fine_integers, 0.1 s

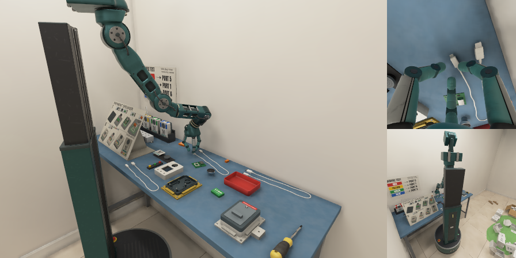R 444 117 854, 0 0 -100, 80 -61 0, 28, tips 0 -22 152, 20 12 152, -19 11 152. Base. Camera 93 -1020 1404, 28 90 -33, 95 -30 0
44376,11711,85435,-28126,-13921,-56,2788,0,-2152,15232,2027,1170,15243,-1888,1090,15204,0,0,0

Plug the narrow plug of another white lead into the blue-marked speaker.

44371,11707,85874,-28134,-13919,-25,2743,0,-2161,15232,1911,1090,15231,-1863,1071,15222,-2,0,3
